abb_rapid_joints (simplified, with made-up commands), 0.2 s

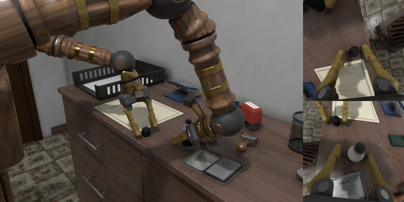R joints 107 26 -14 84 79 -60 24, 506 -333 31, 39 69 -61, 87 -50 0, 64. L joints 78 -16 79 46 92 59 -48, 495 -189 28, 5 -31 -95, -94 32 -15, 46. Torso joints 409. Camera -115 -683 442, 73 56 -38, 59 -80 -3
T_ROB_R: MoveAbsJ [106.7,26.3,-13.6,83.7,78.7,-60.4,23.9], v10, fine, tool0;
T_ROB_R: g_MoveTo 64.0;
T_ROB_L: MoveAbsJ [77.6,-16.2,79.0,45.9,91.7,58.9,-48.4], v10, fine, tool0;
T_ROB_L: g_MoveTo 45.7;
Set_torso [409.0];

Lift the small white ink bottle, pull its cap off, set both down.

T_ROB_R: MoveAbsJ [109.1,27.5,-15.6,85.3,77.0,-61.5,24.0], v80, fine, tool0;
T_ROB_L: MoveAbsJ [82.8,-14.2,81.0,51.4,93.1,62.3,-45.2], v200, fine, tool0;
